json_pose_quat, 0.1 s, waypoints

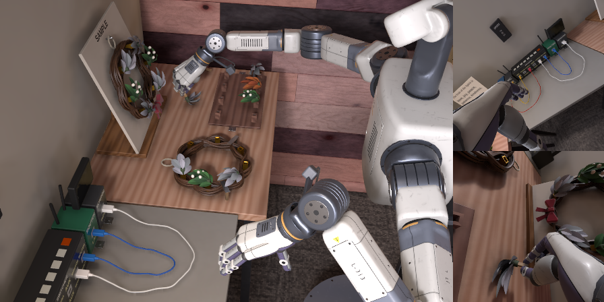R 690 -471 45, 30 -29 -91, 61 79 -5, 0, tips 15 36 124, 16 54 126, 6 44 70, -10 40 63, -21 39 57. L 381 402 284, 0 0 -100, -100 0 0, 96, tips 15 12 123, 21 -106 124, 4 -106 125, -13 -107 122, -28 -104 102. Base. Camera 371 1054 1141, 8 -75 -66, -99 -12 1
{"right": {"position": [0.690, -0.471, 0.045], "rotation": [0.192, 0.309, 0.927, -0.093], "gripper": 0.000, "thumb": [0.015, 0.036, 0.124], "index": [0.016, 0.054, 0.126], "middle": [0.006, 0.044, 0.070], "ring": [-0.010, 0.040, 0.063], "little": [-0.021, 0.039, 0.057]}, "left": {"position": [0.381, 0.402, 0.284], "rotation": [0.000, -0.707, 0.707, 0.000], "gripper": 0.096, "thumb": [0.015, 0.012, 0.123], "index": [0.021, -0.106, 0.124], "middle": [0.004, -0.106, 0.125], "ring": [-0.013, -0.107, 0.122], "little": [-0.028, -0.104, 0.102]}, "base": [0.000, 0.000, 0.000]}

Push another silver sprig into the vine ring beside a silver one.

{"right": {"position": [0.691, -0.470, 0.046], "thumb": [0.016, 0.044, 0.122], "index": [0.017, 0.046, 0.124], "middle": [0.006, 0.044, 0.066], "ring": [-0.010, 0.041, 0.059], "little": [-0.021, 0.040, 0.054]}, "left": {"position": [0.381, 0.403, 0.284]}}
